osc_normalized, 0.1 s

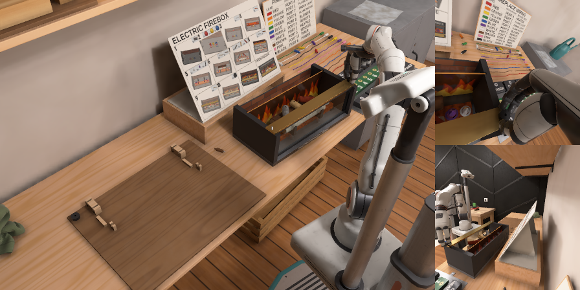R 560 -435 196, 0 1 -100, 80 -60 -1, 19, tips 17 47 176, 34 86 177, 9 88 178, -14 61 79, -31 59 73. Base. Camera -391 853 1199, 62 -40 -68, -54 -84 0

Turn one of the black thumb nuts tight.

[0.000, 0.000, 0.000, 0.005, -0.004, -0.019, 0.95, 0.000, 0.000, 0.000, 0.000, 0.000, 0.000, 0.000, 0.000, 0.000, 0.000, 0.000, 0.000, 0.000, 0.000, 0.000, 0.000, 0.000, 0.000]
